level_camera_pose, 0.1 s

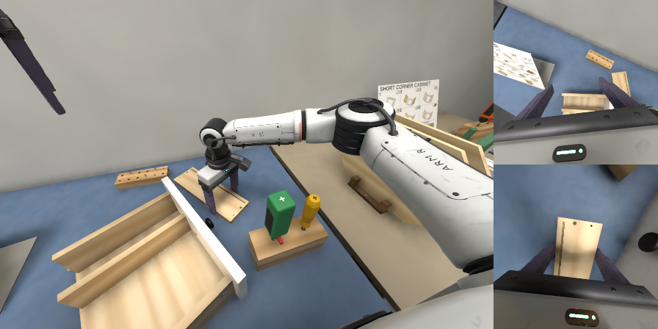R -77 456 358, 0 100 0, -61 0 -79, 95. L -369 101 234, -33 91 26, 61 0 79, 115. Base. Camera 470, 0 64 77, 100 0 0
R481614339500600500439500421095 L408525309467591526561500579115 B500500500

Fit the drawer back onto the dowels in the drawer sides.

R481613339500600500439500421085 L407526308469591527561498579115
